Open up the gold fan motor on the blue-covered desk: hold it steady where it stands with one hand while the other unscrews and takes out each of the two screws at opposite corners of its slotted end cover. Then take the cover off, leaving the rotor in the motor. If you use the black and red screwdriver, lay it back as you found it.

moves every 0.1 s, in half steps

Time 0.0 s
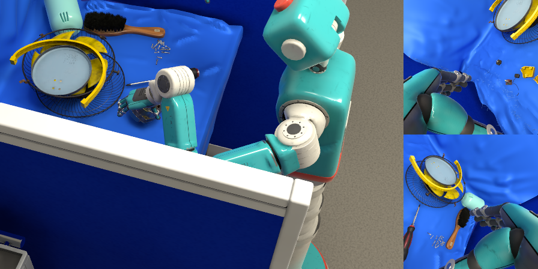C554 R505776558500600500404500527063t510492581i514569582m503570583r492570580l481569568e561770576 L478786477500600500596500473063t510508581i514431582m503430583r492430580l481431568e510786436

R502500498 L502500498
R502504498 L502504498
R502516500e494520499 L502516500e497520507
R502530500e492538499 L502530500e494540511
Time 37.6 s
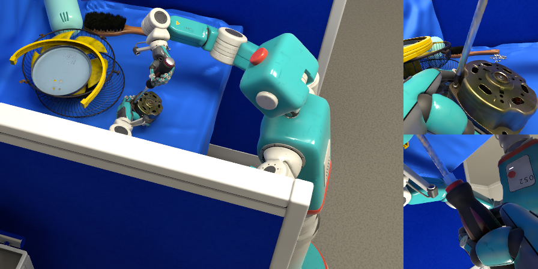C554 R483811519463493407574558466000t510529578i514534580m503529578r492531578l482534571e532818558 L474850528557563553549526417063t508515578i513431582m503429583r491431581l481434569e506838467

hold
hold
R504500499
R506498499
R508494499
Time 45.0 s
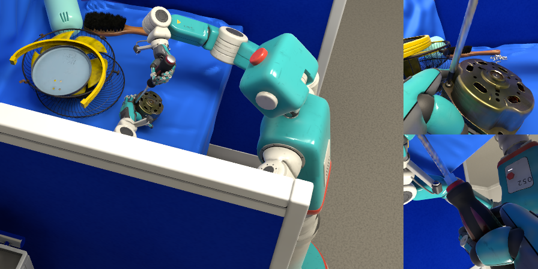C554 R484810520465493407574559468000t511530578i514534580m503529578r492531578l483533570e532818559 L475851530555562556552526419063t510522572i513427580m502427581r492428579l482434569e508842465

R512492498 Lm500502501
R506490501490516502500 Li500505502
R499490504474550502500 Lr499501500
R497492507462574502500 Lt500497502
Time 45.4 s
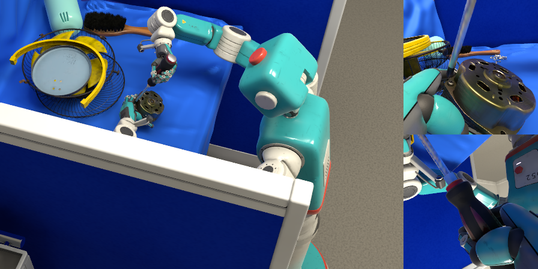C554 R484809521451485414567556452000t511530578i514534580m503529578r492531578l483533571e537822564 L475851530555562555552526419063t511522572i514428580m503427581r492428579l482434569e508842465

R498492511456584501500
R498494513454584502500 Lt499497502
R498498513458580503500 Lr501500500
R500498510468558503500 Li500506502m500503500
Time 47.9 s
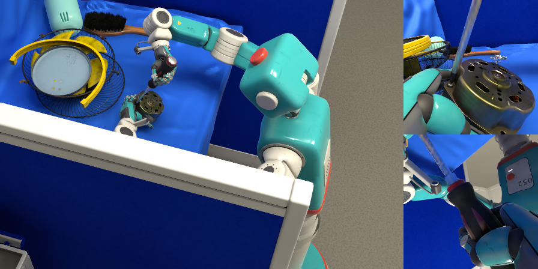C554 R485811520465493406574560468000t510530578i514534580m503529578r492531578l481534571e532819559 L475851529555562555552526419063t509522572i514427580m502427581r492428579l482434569e508842465

R510494498
R506490501490518502500l502498499
R501490504474550502500
R497492509460574503500
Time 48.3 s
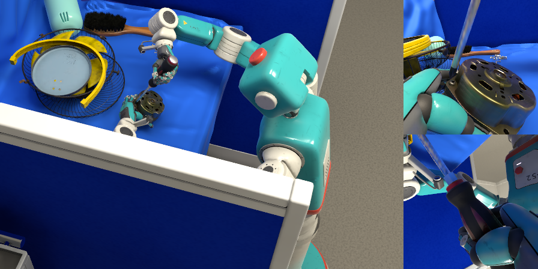C554 R484809520451485414567557452000t511530578i514534580m503529578r492531578l483534570e537823565 L475851530556562555552526419063t510521573i514427580m503427581r492428579l482434569e508842465

R496492511454584502500
R496494511456584501500e572534544
R496496513460578503500e563508536 Lt499496502
R500496510468558503500
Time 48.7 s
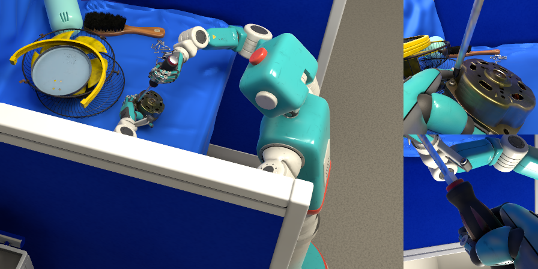C554 R482808524413465465523535409000t511530578i514534580m503529578r492531578l483533570e552830575 L475851530555562555552526419063t510521573i514427580m502427581r492428579l482434569e508842465

R505496503482528503500
hold
Rl499498500
hold
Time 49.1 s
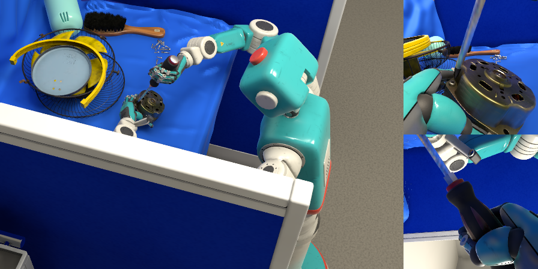C554 R482807525410462479511528405000t511530578i514534580m503529578r492531578l482533570e555829577 L475851530555562555552526419063t509521573i514427580m502427581r492428579l482434569e508842465

hold
R500500502496500501500
R499502504494498501500l500499500
R498504502
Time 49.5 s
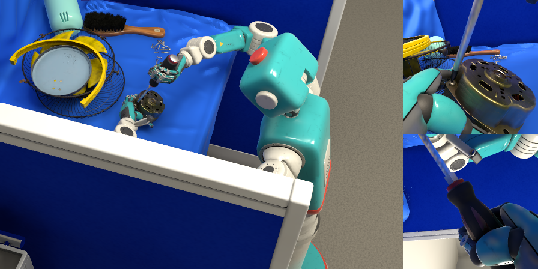C554 R482808526410461479511526404000t511530578i514534580m503529578r492531578l481533571e555831576 L476851530555562555552526419063t509521573i514427580m502427581r492428579l482434569e508842465

R498504498500498500500 Lt498497502m501503500
R499504494508488499500
R501502492516472499500
R502504489524452500500 Lt502497502m500503501
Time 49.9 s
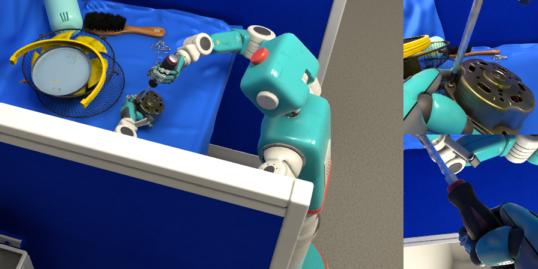C554 R481808525413463468521530407000t510530578i514534580m503529578r492531578l481534571e552833574 L476851529555562555552526419063t507521573i514427580m503427581r492428579l482434569e508842465

R504504489533438501500
R508504488537430502500l502499499
R510506488539426502500
R510506488539428502500 Lt503497502
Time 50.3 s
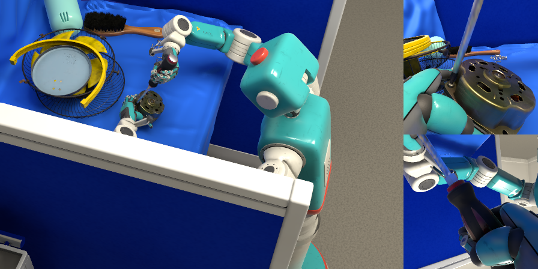C554 R483810522440477424560550437000t510530578i514534580m503529578r492531578l481534571e540828567 L475851529555562555552526419063t508521573i514427580m503427581r492428579l482434569e508842465

R510506490535436500500l502497499
R509504494522458500500
R508500497
R510494498
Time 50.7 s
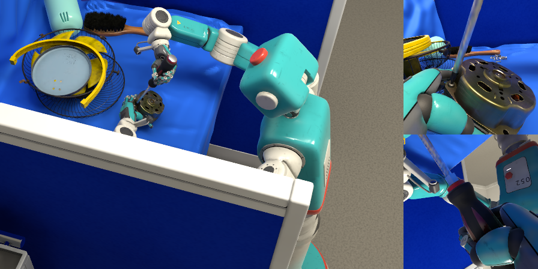C554 R485810520466491406574558467000t510530578i514534580m503529578r492531578l482533570e532819559 L475851529555562555552526419063t509521573i514427580m503427581r492428579l482434569e508842465

R510492500498506500500
R504490501482534501500
R499490504466564502500 Lt499497502i499506502
R498492511458580501500
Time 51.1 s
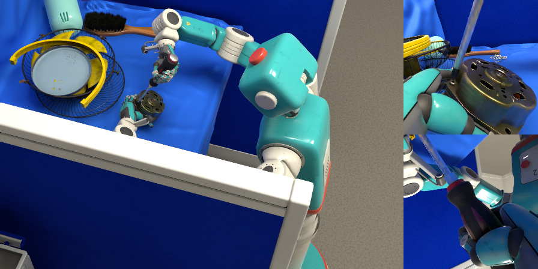C554 R484809521445480419564553444000t511530578i514534580m503529578r492531578l482533570e539826566 L475851530555562555552526419063t510521573i514428580m503428581r492428579l482434569e508842465

R496494511454584502500
R494496511456582501500i498485492l500499500
R496496511462572500500
R501496508476544502500
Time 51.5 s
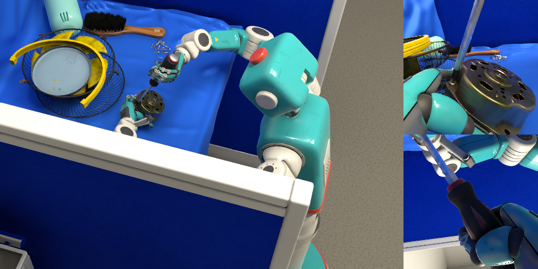C554 R482808525412463471518529406000t511530578i514534580m503529578r492531578l482533571e553832575 L476851530555562555552526419063t510521573i514428580m503428581r492428579l482434569e508842465

R504496501
R502496498498502500500
hold
Lt499498501i501506502
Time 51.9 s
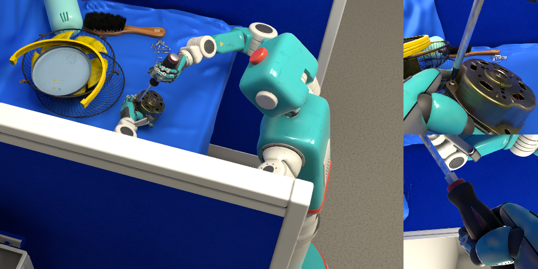C554 R482807526410461479512525404000t511530578i514534580m503529578r492531578l482533571e555831576 L475851530555562555552526419063t510521573i514428581m503428581r492428579l482434569e508842465

hold
R502502498
R502504500502502500500
R500504498 Lm500503501
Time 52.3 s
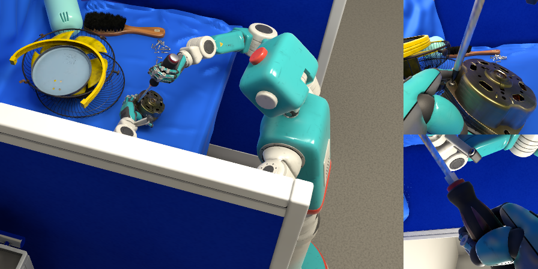C554 R482808526410461479511525404000t511530578i514534580m503529578r492531578l482533571e555831576 L475851530555562555552526419063t509520574i514428581m503428581r492428579l482434569e508842465

R497504496502498500500 Li500506502
R499504494508486501500i498484491l500499500
R501504492516472499500 Lt501499500
R502504489524454500500 Lt502499500
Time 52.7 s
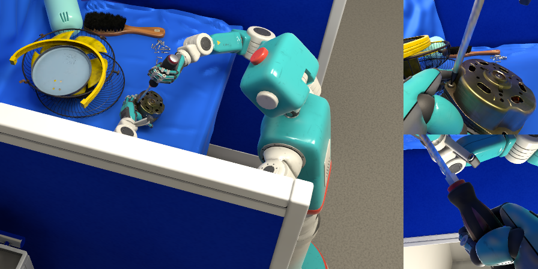C554 R481809525413463468521531407000t510530578i514534580m503529578r492531578l481533571e553833574 L476851530555562556552526419063t508520573i514428581m503428581r492428579l482434569e508842465

R504504487533438501500 Lt503499501
R508504486537430502500
R510506488539426502500 Li500506502m499503500
R510506490539428502500
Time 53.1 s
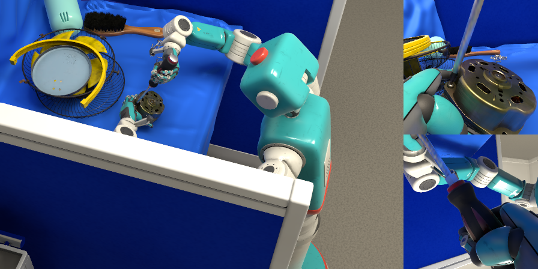C554 R483809522434474429554549432000t510530578i514534580m503529578r492531578l481533571e540828567 L475851530555562556552526419063t509520573i514428581m503428582r492428579l482434569e508842465

R510506490535434500500
R509502492522458500500 Lm500502501
R508498497
R510494498
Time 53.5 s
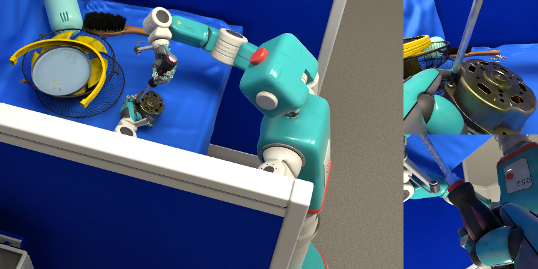C554 R485810520466491407574559467000t510530578i514534580m503529578r492531578l481533571e532820559 L475851530555562556552527419063t509521573i514428581m502428581r492428579l482434569e508842465

R510492500498504500500i498485491l502500499
R504490501482534501500
R499490504466564502500 Lt499498501
R497492509458580501500i498486492l501498499 Lm500503500l499500500
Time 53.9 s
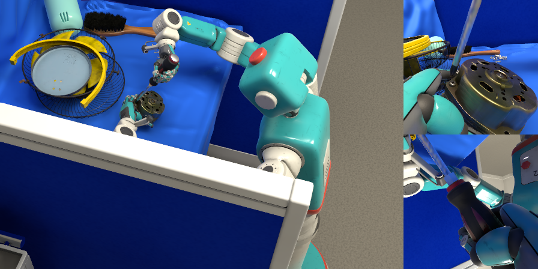C554 R484809521445480419563554444000t510530578i514533580m503529578r492531578l483534570e539826566 L475851530555562555552526419063t510521573i514428581m503428582r492428579l482434569e508842465

R496494511455586499500
R496496511455582499500
R498496511462572500500 Li500506502m500502501l500499500
R501496506476544502500
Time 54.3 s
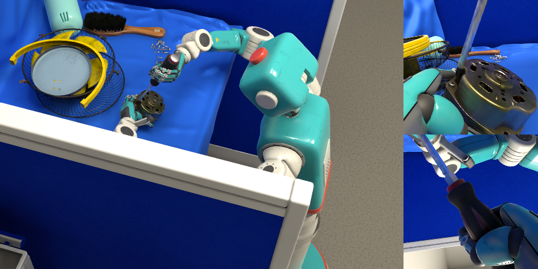C554 R482808526411463472518530406000t510530578i514533580m503529578r492531578l483533570e554832575 L476851530555562555552526419063t509521573i514428581m503428581r492428579l481435570e508842465

Lt500498502
Rt504522486l499499500
hold
hold
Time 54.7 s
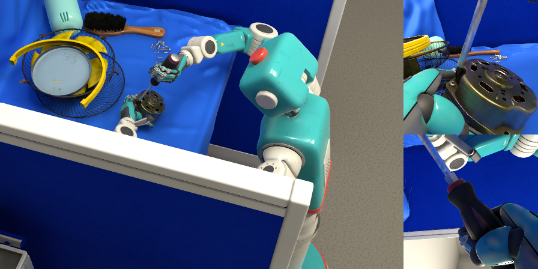C554 R482807526410461479511526404000t511530578i514534580m503529578r492531578l482533570e555831576 L476851530555562555552526419063t509521573i514428581m503428582r492428579l481434569e508842465

R501500494
R498502488500500502500 Li499506502
R496504490
R497504494502496500500
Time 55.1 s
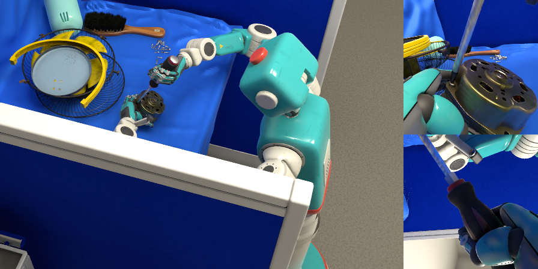C554 R482808525410461479511526404000t511530578i514534580m503529578r492531578l482533570e554832575 L476851530555562555552526419063t510520574i514428581m503428582r492428579l481434569e508842465

R499504494508486499500
R500504490516472499500t504524484i498484491m500498499l500498500 Lm500503500
R502504487524454500500 Li500507502
R506504487532438499500 Lt501500500
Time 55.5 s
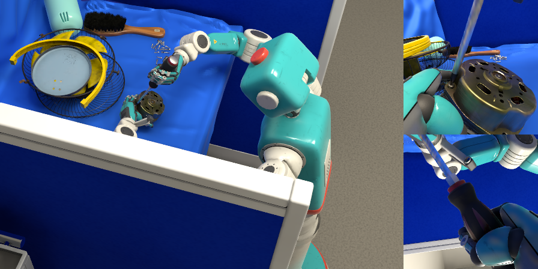C554 R482809523416465458529536411000t510530578i514533580m503529578r492531578l481533571e550834572 L476851530555562556552527419063t508519574i514428581m503428582r492428579l481434569e508842465

R508506486536428498500i498483490m500498499l502497499
R510506488538426500500
R512506490538428500500
R512506490534434498500
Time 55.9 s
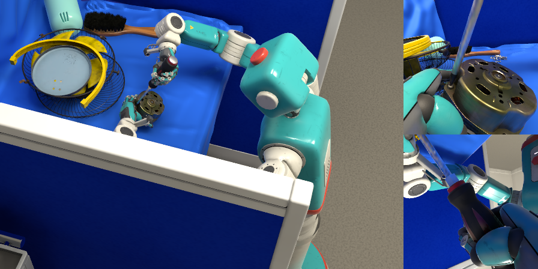C554 R484810520450483415567555450000t510530578i514533580m503528578r492531578l481532570e536826564 L475851530555562556552527419063t509520574i514428581m503428581r492428579l481434569e508842465

R511502492522458498500
hold
R510494498 Lt502499500i499507502m500503501
R510490500496504501500
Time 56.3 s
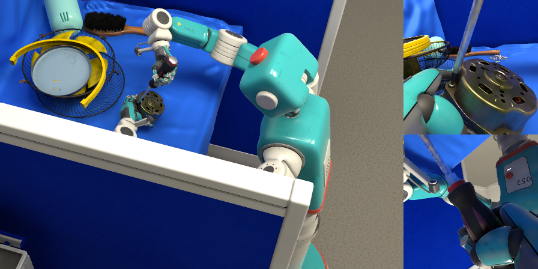C554 R485810519466492406574559468000t511530578i514533580m503528577r492531578l481532570e532820559 L476851530555562556552526419063t509520574i514429581m503429582r492428579l481434569e508842465

R505490503482532501500
R497492505466564502500 Lt500498501i499506502
R495492509456582503500 Lt499498501
R496492511454586502500e577546550
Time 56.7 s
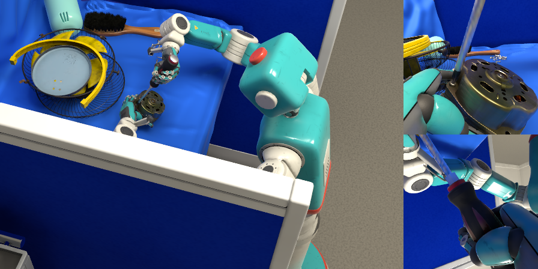C554 R483808521433474430554548431000t511530578i514533580m503528577r492531578l482532570e543830569 L475851530555562555552526419063t510521573i514429581m503429582r492428579l481434569e508842465

R496494513458582501500
R498496511462570502500
R501496506474542504500
hold
